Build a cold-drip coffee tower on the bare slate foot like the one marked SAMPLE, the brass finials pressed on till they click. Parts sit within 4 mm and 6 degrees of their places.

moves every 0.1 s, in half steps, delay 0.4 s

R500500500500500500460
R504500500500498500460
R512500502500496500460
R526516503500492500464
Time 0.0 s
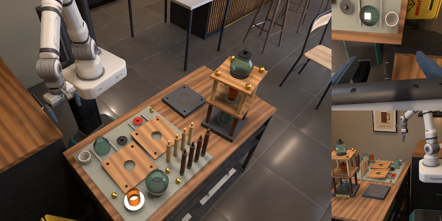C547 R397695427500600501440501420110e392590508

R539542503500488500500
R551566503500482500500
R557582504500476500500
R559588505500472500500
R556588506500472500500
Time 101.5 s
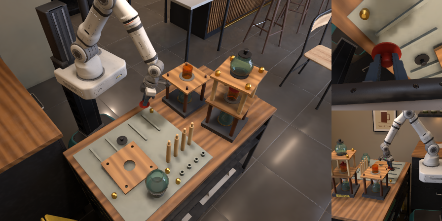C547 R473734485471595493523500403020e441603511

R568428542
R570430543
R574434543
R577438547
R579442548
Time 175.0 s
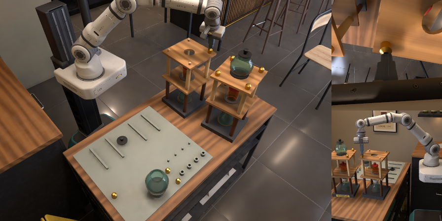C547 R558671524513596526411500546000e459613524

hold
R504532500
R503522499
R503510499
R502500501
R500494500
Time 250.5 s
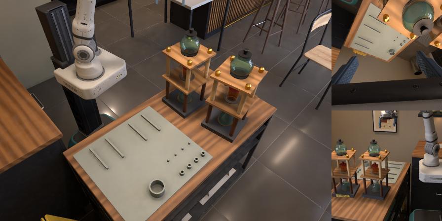C547 R503621531495591460599500488110e417589540

hold
hold
hold
hold
hold
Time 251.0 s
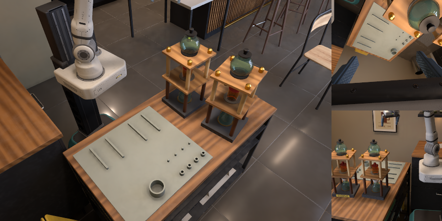C547 R499620531495591460599501488110e413588540

hold
hold
hold
hold
hold
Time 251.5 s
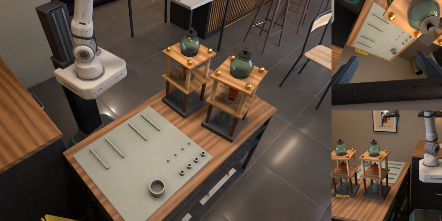C547 R499620531495591460599501488110e413588540

hold
hold
hold
hold
hold
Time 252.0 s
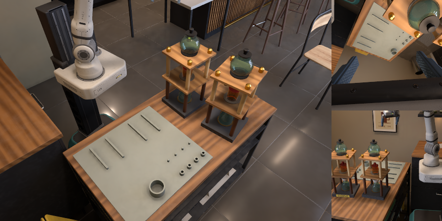C547 R499620531495591460599501488110e413588540

done
